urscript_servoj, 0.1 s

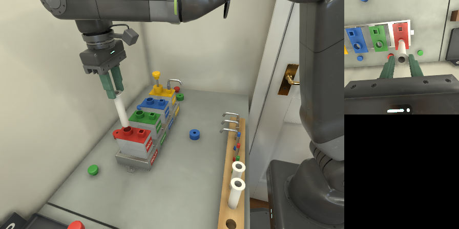R joints -9 36 50 0 94 8, 643 23 281, 0 0 -100, -1 100 0, 31. Torso joints 454. Base. Camera 342 376 516, 29 -74 -61, -95 -32 -7
servoj([-0.1524, 0.6353, 0.8674, -0.0049, 1.6371, 0.1416])
rq_move(183)
set_torso([0.454])
set_base([0.000, 0.000, 0.0000])

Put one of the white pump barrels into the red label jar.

servoj([-0.1496, 0.6366, 0.8867, -0.0048, 1.6164, 0.1390])
rq_move(197)
